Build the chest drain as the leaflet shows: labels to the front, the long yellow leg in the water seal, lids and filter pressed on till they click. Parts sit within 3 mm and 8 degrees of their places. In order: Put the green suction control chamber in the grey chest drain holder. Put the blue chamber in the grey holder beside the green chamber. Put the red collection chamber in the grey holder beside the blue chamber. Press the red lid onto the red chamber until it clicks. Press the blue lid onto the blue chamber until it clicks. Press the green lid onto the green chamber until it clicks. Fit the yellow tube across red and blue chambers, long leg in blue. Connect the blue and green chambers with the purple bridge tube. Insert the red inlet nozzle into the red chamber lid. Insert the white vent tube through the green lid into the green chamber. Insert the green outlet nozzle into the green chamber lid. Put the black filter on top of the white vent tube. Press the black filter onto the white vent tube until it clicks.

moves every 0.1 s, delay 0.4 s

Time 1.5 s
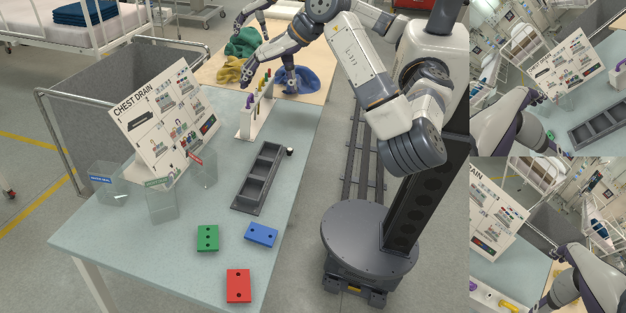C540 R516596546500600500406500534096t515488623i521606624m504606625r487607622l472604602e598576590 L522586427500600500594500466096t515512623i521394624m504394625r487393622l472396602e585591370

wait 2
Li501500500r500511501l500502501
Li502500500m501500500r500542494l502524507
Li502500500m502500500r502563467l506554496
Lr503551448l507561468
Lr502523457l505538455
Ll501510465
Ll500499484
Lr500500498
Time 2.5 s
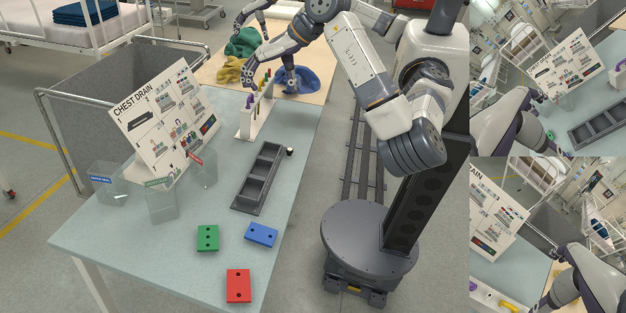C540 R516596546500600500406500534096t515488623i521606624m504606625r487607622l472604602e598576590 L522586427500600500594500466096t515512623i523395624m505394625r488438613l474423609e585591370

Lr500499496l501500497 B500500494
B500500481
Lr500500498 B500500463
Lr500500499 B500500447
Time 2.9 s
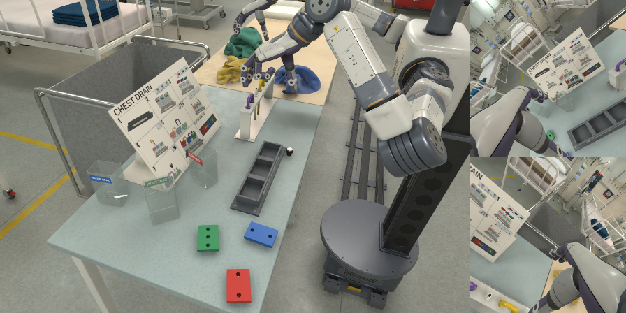C540 R516596546500600500406500534096t515488623i521606624m504606625r487607622l472604602e598576590 L522586426500600500594500466096t515512623i523394624m506394625r490461570l478461563e585591370

B500500438
B500500437
B500500443
B500500455
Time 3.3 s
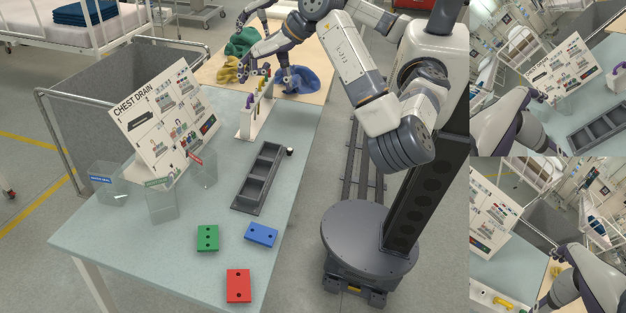C540 R519596553500600500408500539096t515488623i521606624m504606625r487607622l472604602e603576594 L519586434500600500592500461096t515512623i523394624m506394625r490460567l479461560e579591374

B500500472
hold
hold
hold
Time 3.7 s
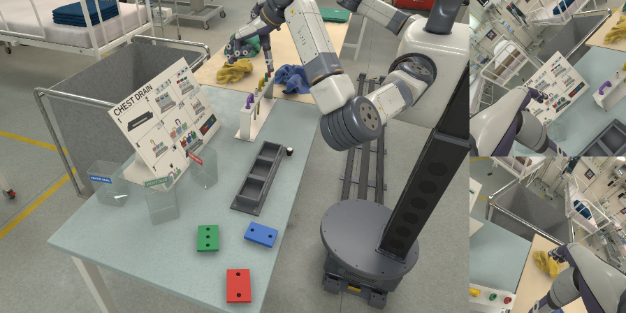C540 R533596579500600500416500555096t515488623i521606624m504606625r487607622l472604602e623576603 L512586462500600500583500445096t515512623i523394624m506394625r490460567l479461560e560591392

hold
hold
hold
R500500499
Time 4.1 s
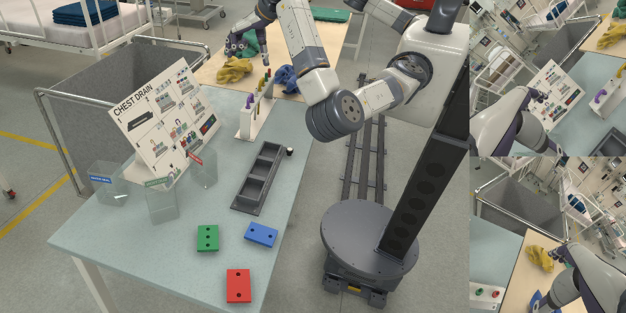C540 R538596585500600500419500559096t515488623i521606624m504606625r487607622l472604602e629576605 L511586469500600500581500441096t515512623i523394624m506394625r490460567l479461560e555591397

R499501496499499500500
R498502492497498500500
R498503488494498500500e499500499
R497503483492497501500e500498499
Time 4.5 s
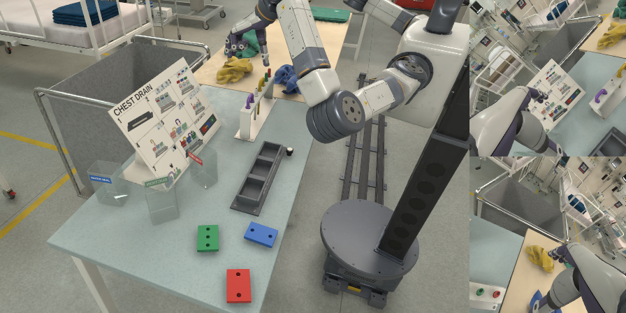C540 R538596585500600500419500559096t515488623i521606624m504606625r487607622l472604602e629576605 L511586469500600500581500441096t515512623i523394624m506394625r490460567l479461560e555591397

R497503478490497501500e500498499
R497504473488496501500e499500499
R497504468485495501500e498501499
R497503463483495500500e499499498
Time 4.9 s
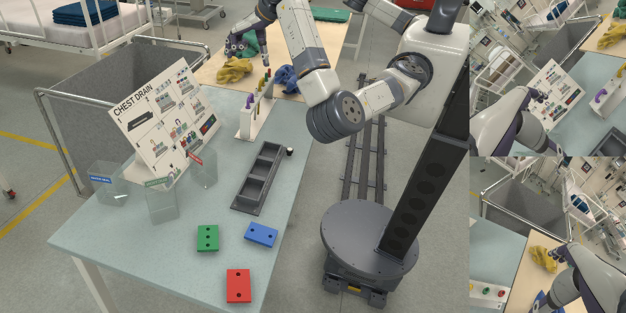C540 R537597582500600496418502557096t515488623i521606624m504606625r487607622l472604602e628576605 L511586469500600500581500441096t515512623i523394624m506394625r490460567l479461560e555591397

R498501459480495500500e497499497
R499499455478495500500e497500497
R501497452476496499500e498501498
R502492449474497498500e497500497
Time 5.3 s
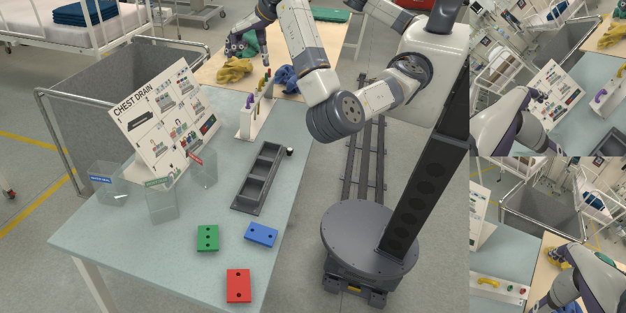C540 R536598571499598480415510552096t515488623i521606624m504606625r487607622l472604602e628576604 L511586469500600500581500441096t515512623i523394624m506394625r490460567l479461560e555591397

R504487447471497497500e497500497
R505484447469498496500e497500497
R505479448467499494500e496501496
R505473449465501492500e496500496
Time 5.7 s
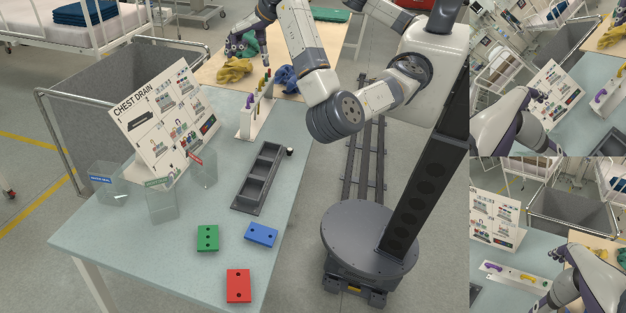C540 R536598552502588453412524541096t515488623i521606624m504606625r487607622l472604602e627575603 L511586469500600500581500441096t515512623i523394624m506394625r490460567l479461560e555591397

R504468452464502491500e495500495
R504464457463503489500e496500496
R501460463462505486500e497500496
R498457469461506483500e496500495
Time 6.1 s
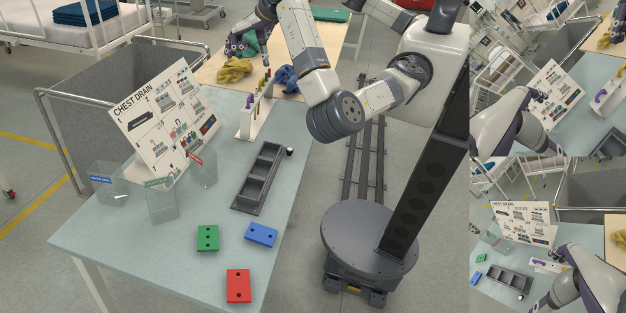C540 R538590530508561421413543524096t515488623i521606624m504606625r487607622l472604602e625575601 L511586469500600500581500441096t515512623i523394624m506394625r490460567l479461560e555591397

R494457476461507481500e496500495
R490458483461508479500e496500495
R485461490462510477500e495501495
R480466497462510474500e496500495
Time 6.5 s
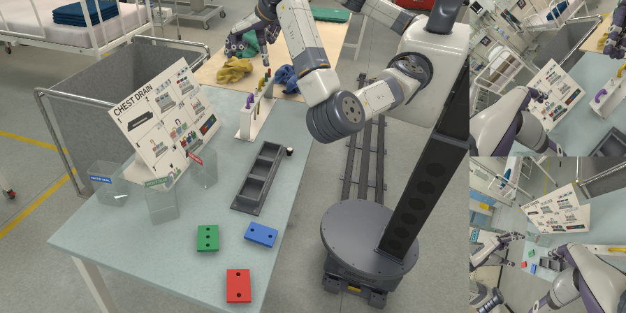C540 R539574511510513401422562501096t515488623i521606624m504606625r487607622l472604602e624575599 L511586469500600500581500441096t515512623i523394624m506394625r490460567l479461560e555591397

R476472503462511471500e496500495
R472480509463512469500e496500495
R469489513464512468500e495501494
R466498517465513466500e495500494
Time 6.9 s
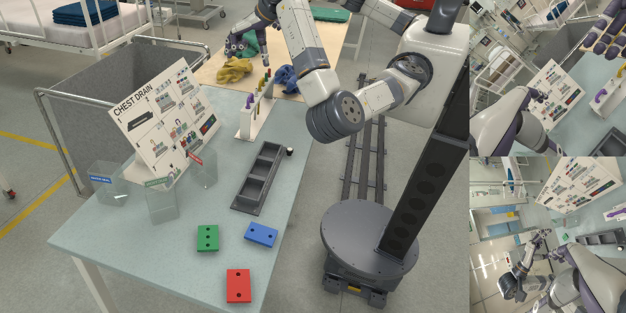C540 R535556504495461408440575472096t515488623i521606624m504606625r487607622l472604602e622575597 L511586469500600500581500441096t515512623i523394624m506394625r490460567l479461560e555591397

R464507521466514464500e495499493
R465514524467514464500e495498493
R466521527467516462500
R468527528467517462500
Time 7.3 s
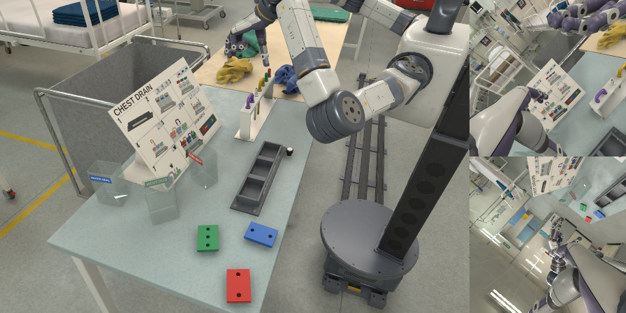C540 R522545508459431441464572441096t515488623i521606624m504606625r487607622l472604602e620574595 L511586469500600500581500441096t515512623i523394624m506394625r490460567l479461560e555591397

R473532529467518461500e495497491
R478535528467518461500e495496490
R486536526469518461500
R493536523469519462500
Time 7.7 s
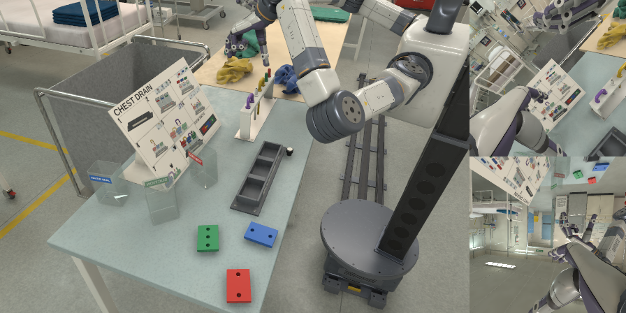C540 R507551519418445484481551416096t515488623i521606624m504606625r487607622l472604602e618573592 L511586469500600500581500441096t515512623i523394624m506394625r490460567l479461560e555591397

R501534517470519463500e496494489
R507532511471518465500e496494489
R513529506473517466500e497492489
R518525501474516467500e497493490
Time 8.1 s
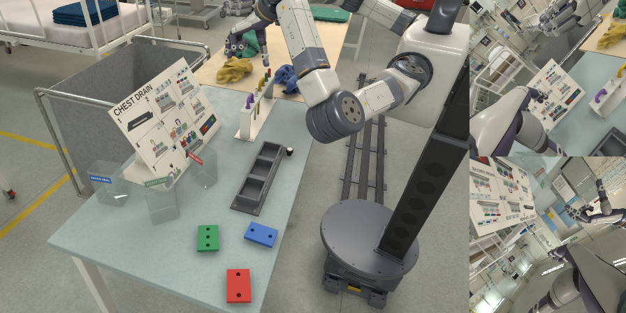C540 R497567532402497522478521405096t515488623i521606624m504606625r487607622l472604602e616571588 L510586469500600500581500441096t515512623i523394624m506394625r490460567l479461560e555591397

R522520497477514469500e497493490
R524516493479513471500e497494490
R524512490481511473500e498494490
R523507489483509476500e497495491
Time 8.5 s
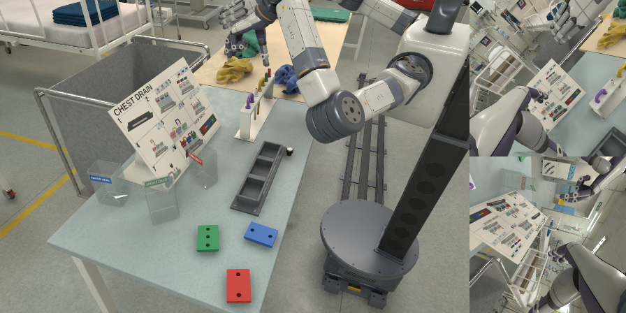C540 R500582537422553534458498409096t515488623i521606624m504606625r487607622l472604602e615569584 L511586469500600500581500441096t515512623i523394624m506394625r490460567l479461560e555591397

R523504488485508478500e498496492
R522502488487506481500e498496494
R520500489489505483500e498496494
R517498491491504485500e499497495
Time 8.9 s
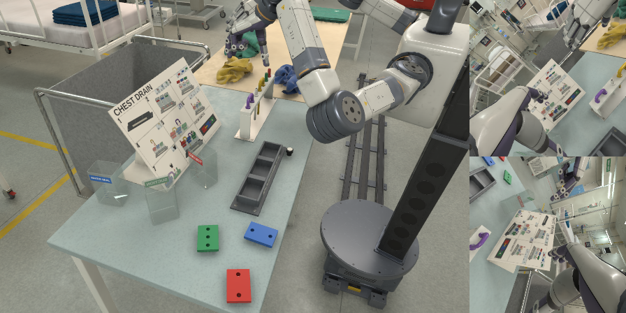C540 R510590535457587524440492420096t515488623i521606624m504606625r487607622l472604602e614567580 L511586469500600500581500441096t515512623i523394624m506394625r490460567l479461560e555591397

R514498492493503488500e499498495
R511498493495502491500e499498496
R508499495496501494500
R504498498498501496500
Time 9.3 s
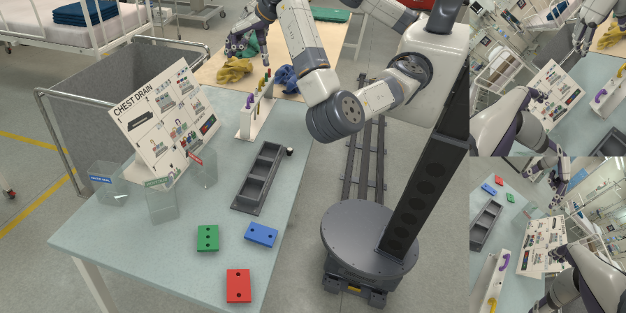C540 R520592529485598509432496427096t515488623i521606624m504606625r487607622l472604602e613565578 L511586469500600500581500441096t515512623i523394624m506394625r490460567l479461560e555591397

hold
R500500500
hold
hold
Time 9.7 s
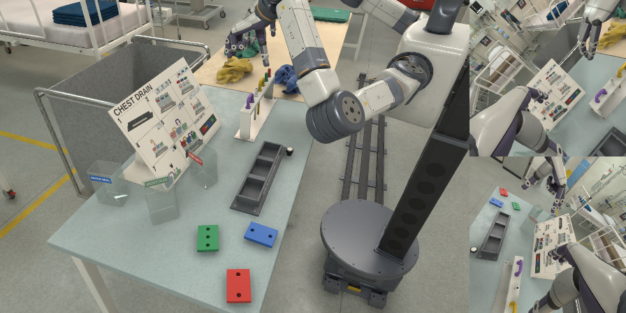C540 R525591526498600501429499430096t515488623i521606624m504606625r487607622l472604602e613564577 L511586469500600500581500441096t515512623i523394624m506394625r490460567l479461560e555591397

hold
L496503495500495501500t500495501i501508501m500505500
L491507490499489502500
L485513482499480503500t500494501i500507501m500505500
L480517476499474504500t500494500m500505500
L474522469500466506500t500498500i500501500m500501500
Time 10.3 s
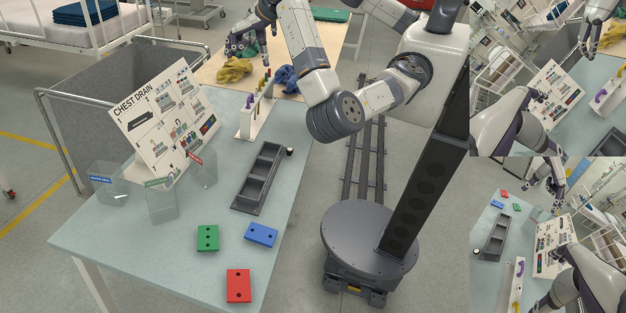C540 R526591526500600500429500430096t515488623i521606624m504606625r487607622l472604602e613564576 L511586469500600500581500441096t515512623i523394624m506394625r490460567l479461560e555591397

L470524466500462507500t500490501i500505500m500504500r500500498l500500499
L468527463500459508500t500498500i500499500m500501500r500500499l500501500
L467527462501458509500t500501500i500499500m500502500l500501500
L466527462502457509500t500504500l500500501
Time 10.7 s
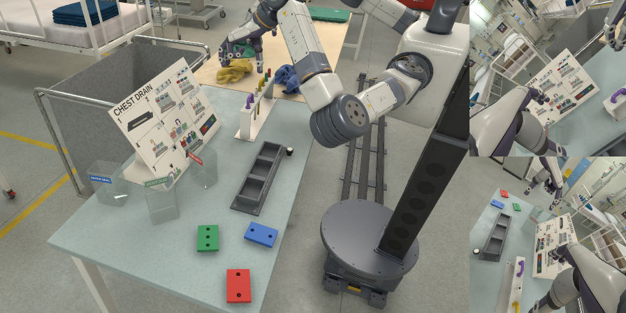C540 R526591526500600500429500430096t515488623i521606624m504606625r487607622l472604602e613564576 L505590462497600498592502462088t515505624i524403626m506400625r490460567l479461560e558593394

L466527462504457510500t500502500
L467528463505458510500
L467528462505458510500
L466528462506458510500
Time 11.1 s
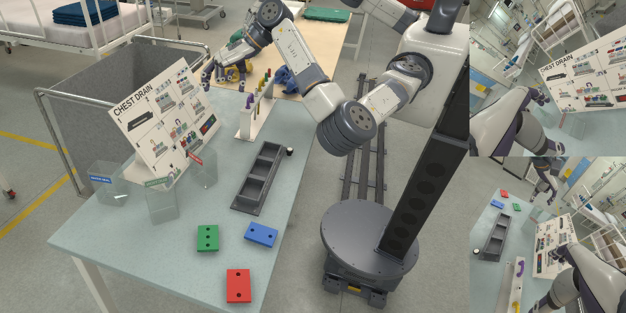C540 R526591526500600500429500430096t515488623i521606624m504606625r487607622l472604602e613564576 L492601448488599495598513515083t515501625i524404626m506403625r490460566l479462559e561595391

L466528462507458511500e484503518
L466528462508458512500e481503520
L466528462509459512500e479504523
L467529463510460512500e479505527
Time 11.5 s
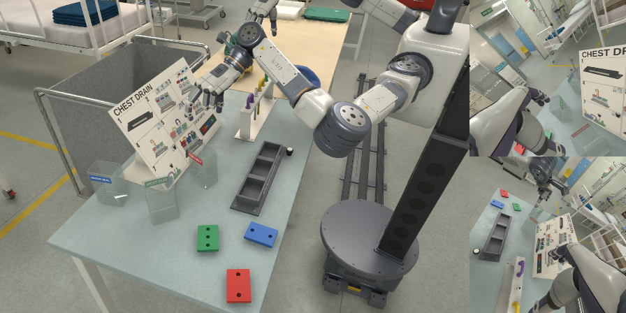C540 R526591526500600501429500430096t515488623i521606624m504606625r487607622l472604602e613564576 L479611433479597492571521567084t515503625i524404626m506403625r490460566l478461560e558596393

L468530464511462512500e478506531
L472529468510466511500e479504532
L478527475508473509500e481507532
L485522483506481507500e487505524
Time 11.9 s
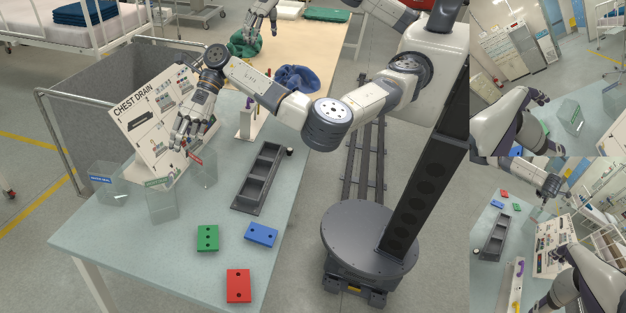C540 R526591526500600501429500430096t515488623i521606624m504606625r487607622l472604602e613564576 L465622417470595488519518596084t515503625i524404626m506403625r490460566l478461560e551598401

L491518491504490504500
L496510496502495502500
hold
hold
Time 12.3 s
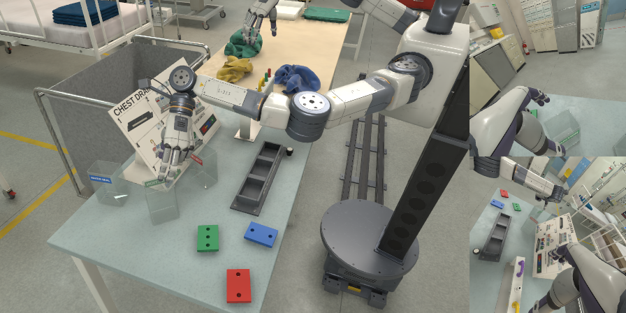C540 R526591526500600501429500430096t515488623i521606624m504606625r487607622l472604602e613564576 L453633404463591484471505596084t515503625i524404626m506403625r490460566l478461560e543600413

hold
L499505501500501500500t500496500i500504500m500505500
L498510501
L498514501501501500500t500496500i500504500m500505500
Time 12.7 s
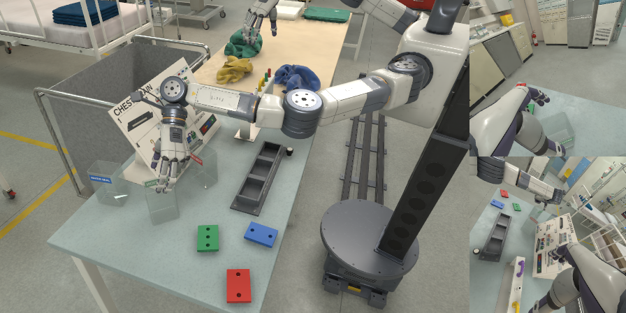C540 R526591526500600500429500430096t515488623i521606624m504606625r487607622l472604602e613564576 L451638401461591483461500592084t515503625i524404626m506403625r490460566l478461560e541601418

L498515501t500496500i500504500m500505500
L499515500t500496500i500504500m501505500
L500515500t500496500i500504500m501505500
L500514500t500496500i500504500m500505500
